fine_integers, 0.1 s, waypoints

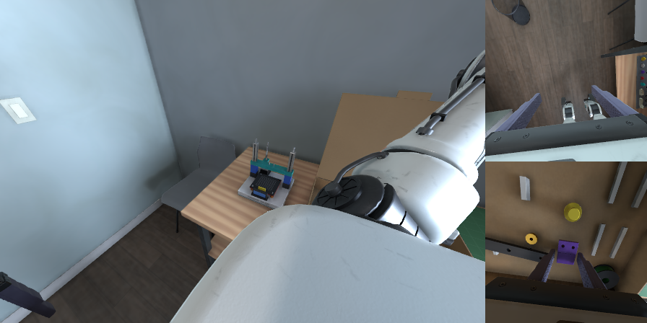R -184 -539 46, -1 21 -98, -100 -2 0, 56. L 479 95 192, 0 0 -100, 0 -100 0, 128. Base. Head -60 34. Camera 114 -77 592, 41 -72 -57, -87 -50 0
-18367,-53901,4629,-21309,20971,2252,5627,47906,9471,19210,31410,7,-1,12800,0,0,0,-10513,6011

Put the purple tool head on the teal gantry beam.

-18356,-53891,4731,-21480,20851,2273,3027,47951,9474,19180,31412,6,0,12800,21,12,1,-10492,6012
